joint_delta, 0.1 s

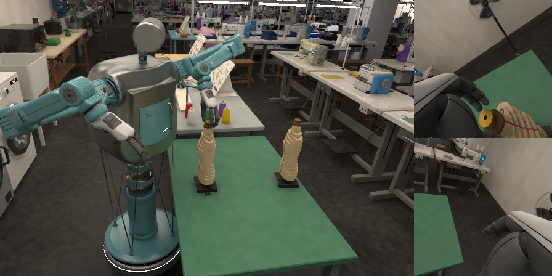R joints 139 94 -104 114 -81 76 -151, 418 -401 423, 0 31 -95, 100 0 0, 96, tips 15 -11 123, 21 103 125, 4 104 125. L joints 131 38 -107 142 71 -66 87, 370 79 342, 0 0 -100, -92 39 0, 51, tips 16 -14 125, 24 -80 126, 6 -80 126. Torso joints 297. Base. Camera 1009 -907 866, -48 75 -46, 83 56 4

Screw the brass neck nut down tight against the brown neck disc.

Rt500499500i500501500m500500500 L501501500499501500498502t500501500i500498499m500499500
